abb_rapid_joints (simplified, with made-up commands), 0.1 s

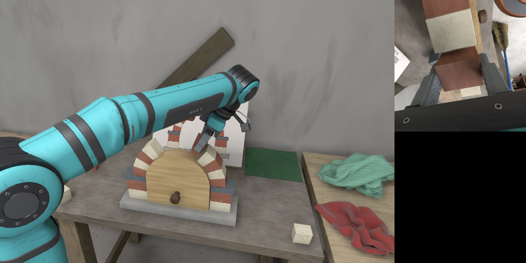R joints 50 -3 94 23 105 -123, 453 -330 272, 11 45 -89, -97 24 0, 50. Base. Camera -253 -265 696, 88 -7 -48, -7 -100 2
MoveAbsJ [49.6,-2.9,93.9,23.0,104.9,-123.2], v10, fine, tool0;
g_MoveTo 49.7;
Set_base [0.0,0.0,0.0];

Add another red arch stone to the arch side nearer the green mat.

MoveAbsJ [49.4,-3.1,95.3,22.9,103.6,-123.5], v60, fine, tool0;
g_MoveTo 40.7;
